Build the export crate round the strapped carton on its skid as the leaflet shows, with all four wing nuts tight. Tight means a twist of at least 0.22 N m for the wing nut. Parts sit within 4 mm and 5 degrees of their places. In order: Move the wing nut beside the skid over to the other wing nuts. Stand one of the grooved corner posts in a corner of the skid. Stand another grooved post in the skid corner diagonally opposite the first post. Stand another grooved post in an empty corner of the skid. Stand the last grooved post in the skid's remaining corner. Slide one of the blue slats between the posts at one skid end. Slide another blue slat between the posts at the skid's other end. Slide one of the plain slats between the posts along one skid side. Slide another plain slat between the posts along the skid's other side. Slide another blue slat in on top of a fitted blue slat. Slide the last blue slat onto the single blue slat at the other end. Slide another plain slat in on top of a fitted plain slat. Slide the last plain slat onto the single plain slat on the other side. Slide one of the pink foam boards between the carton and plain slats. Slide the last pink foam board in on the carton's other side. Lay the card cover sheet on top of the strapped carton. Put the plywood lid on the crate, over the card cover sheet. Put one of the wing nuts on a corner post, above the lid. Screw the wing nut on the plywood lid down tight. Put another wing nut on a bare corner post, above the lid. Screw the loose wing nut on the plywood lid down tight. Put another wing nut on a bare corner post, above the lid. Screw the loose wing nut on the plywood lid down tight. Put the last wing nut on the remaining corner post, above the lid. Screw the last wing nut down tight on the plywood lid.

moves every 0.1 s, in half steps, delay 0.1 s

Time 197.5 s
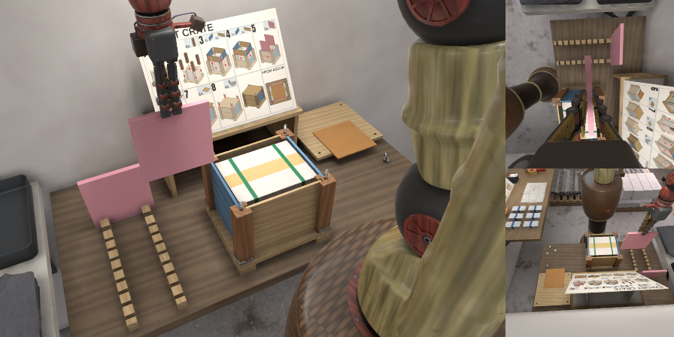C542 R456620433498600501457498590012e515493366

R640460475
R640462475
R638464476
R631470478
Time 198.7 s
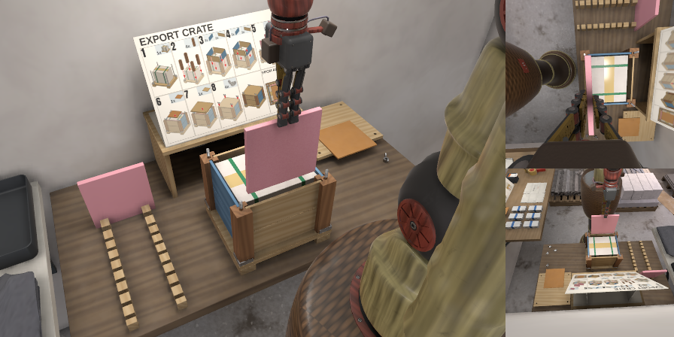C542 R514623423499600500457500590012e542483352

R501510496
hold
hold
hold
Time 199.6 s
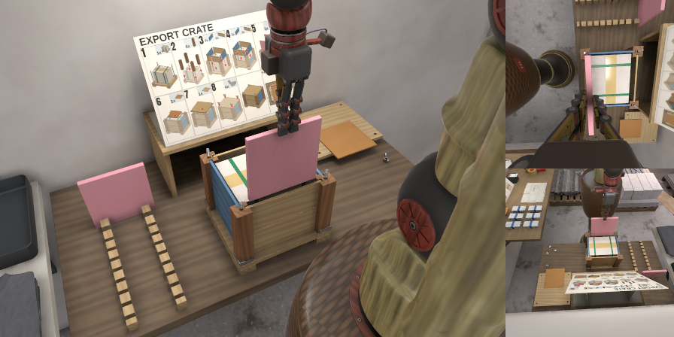C542 R513626423500600500457500590012e541483354

hold
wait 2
R501500498
R501504498
R501508498
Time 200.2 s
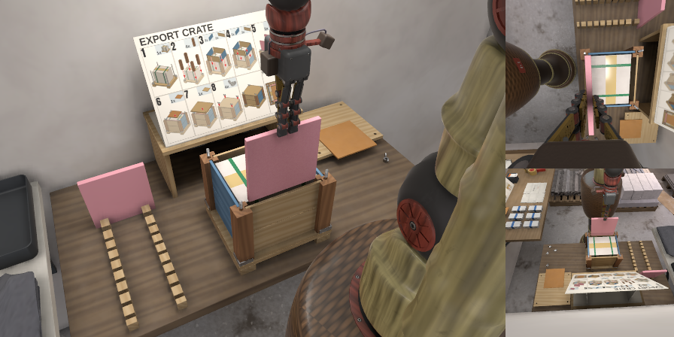C542 R513626423500600500457500590012e541483354

R503508499503500499500
R503508499
R501508498
R501510496
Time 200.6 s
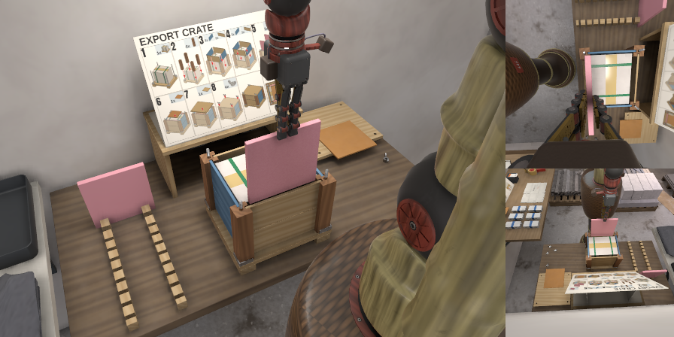C542 R513629423501600501457499590012e541484355

R501510498
R503510499
hold
hold
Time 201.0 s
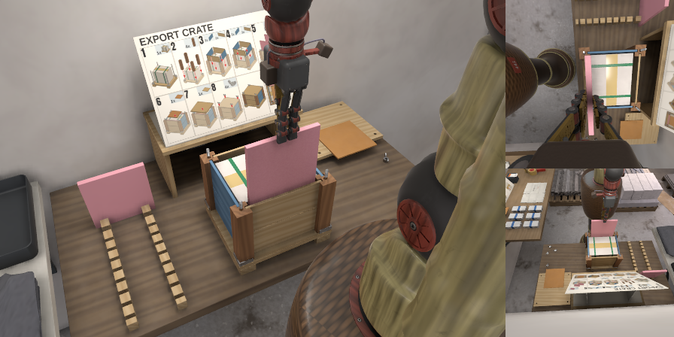C542 R513632423501600501457500590012e540485357

hold
R501508496
R501522498
R501546498
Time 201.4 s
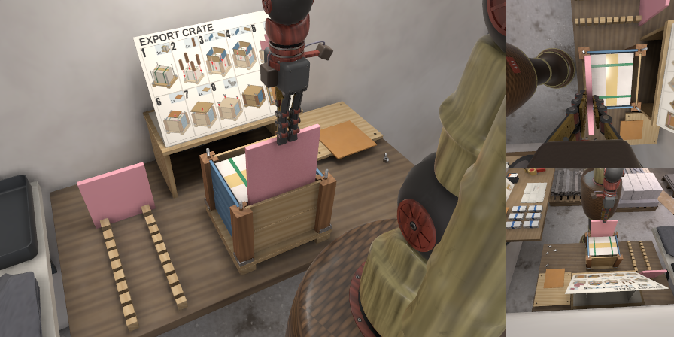C542 R513634423501600501457499590012e539486358

R500564500
R501586498
R501596498
R503600497
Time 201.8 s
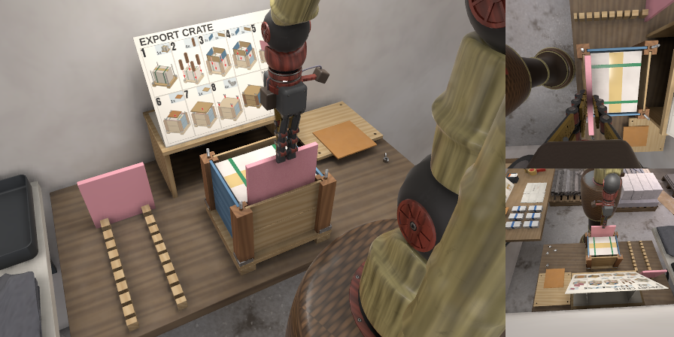C542 R513647423501600500457500590012e536491365

R503594497
R501580496
R501564496
R501540496
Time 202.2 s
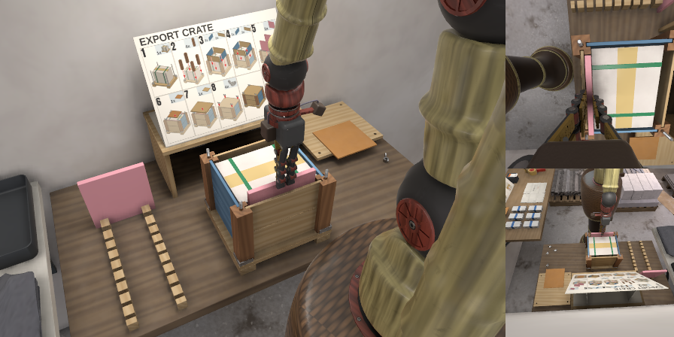C542 R513667423501600500457500590012e531504379

R501520496
R501504498
hold
hold
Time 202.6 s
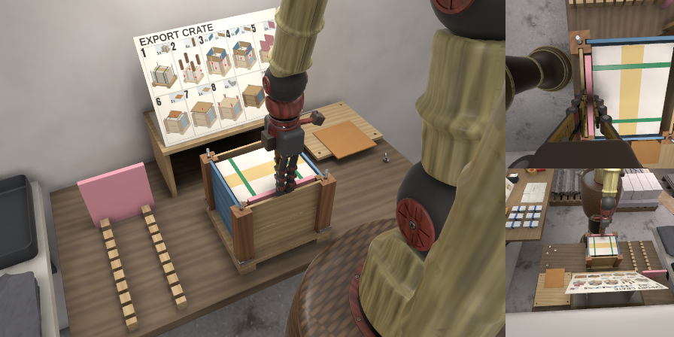C542 R513670423501600501457500590012e530506381

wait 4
R501496498500500500508
hold
hold
hold
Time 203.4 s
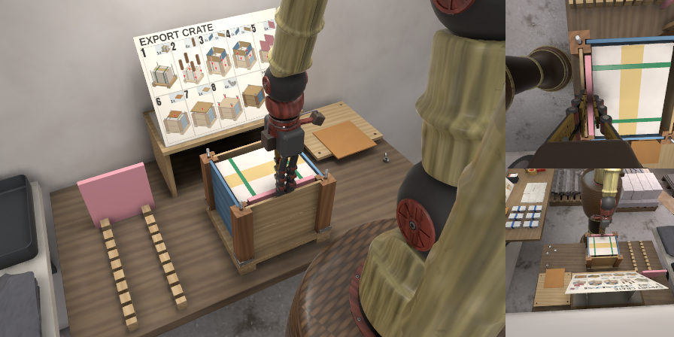C542 R513670423501600501457500590015e530506381

hold
hold
hold
hold
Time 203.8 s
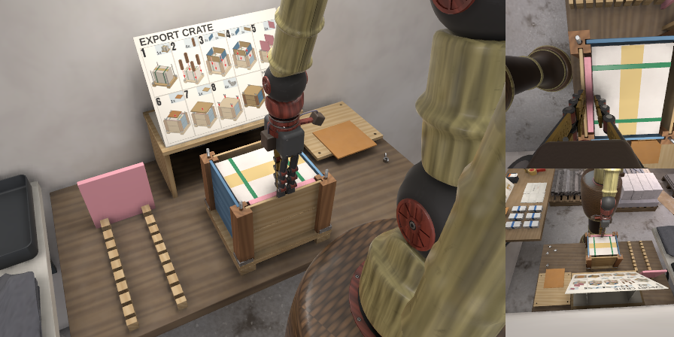C542 R513670423501600501457500590020e530506381

R499490497
R494484498
R480476504
R461476508
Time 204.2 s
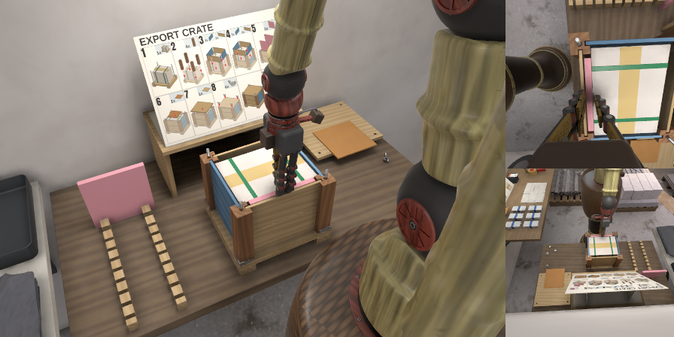C542 R512668423501600501457500590020e530505380

R435476516
R415480519499500502503
R392486526
R377494531
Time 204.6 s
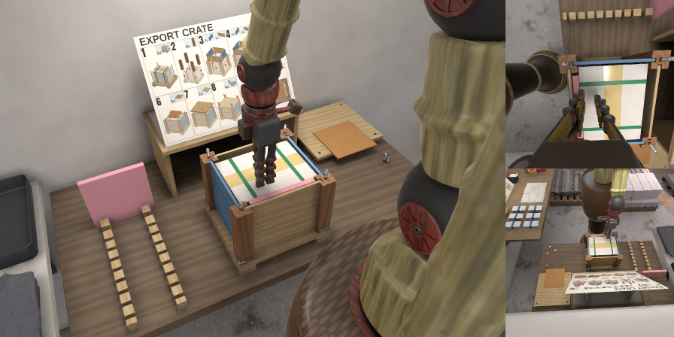C542 R496664427500600501457499590020e522506379

R365500534
R363502535499500502505
R362504532
R364506533501500503503
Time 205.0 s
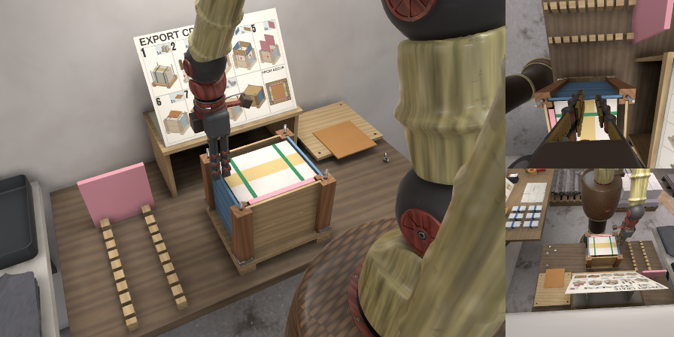C542 R468665434501600500457500590025e508514383

R363506535
R362504537
R362504537
R362506537501500503503
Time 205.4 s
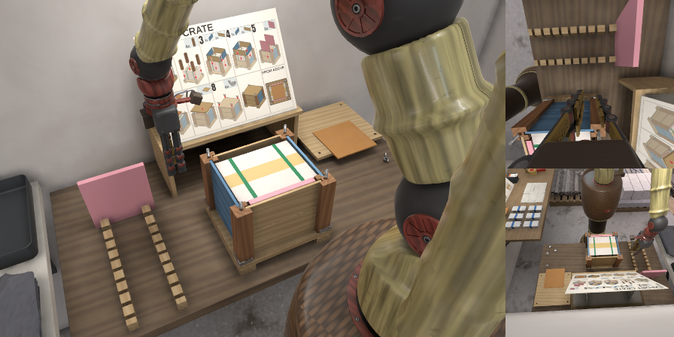C542 R440667441501600500457500590026e493525386

R365508536
R369510535
R383514531
R402518527
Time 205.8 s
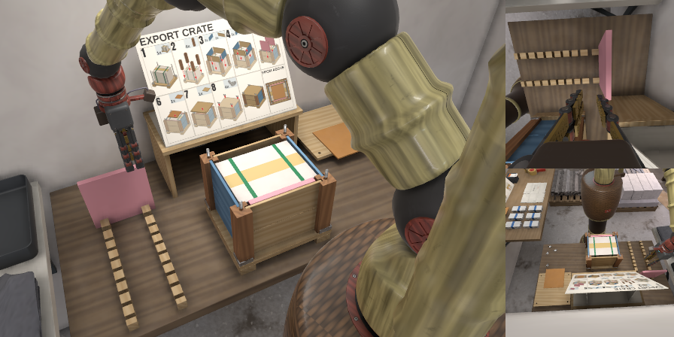C542 R415669447501600500457500590029e482538388

R427522521501500504500
R448520516
R471518509
R488512504
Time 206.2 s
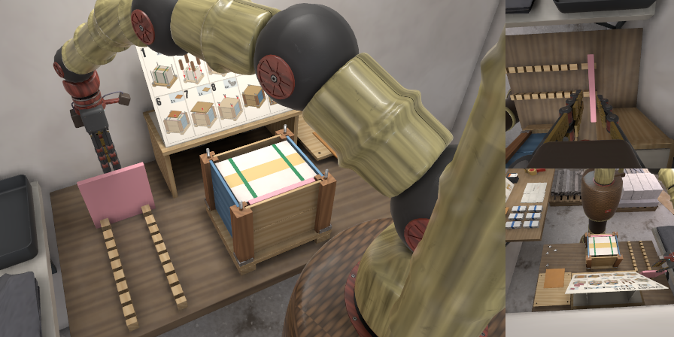C542 R400674451500600500457500590029e473557390

R499506502
R504500501
hold
hold
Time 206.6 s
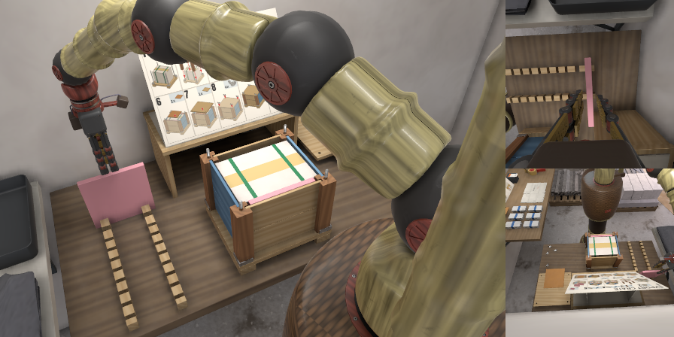C542 R399676451500600501457499590029e473558391

hold
hold
hold
R506494500
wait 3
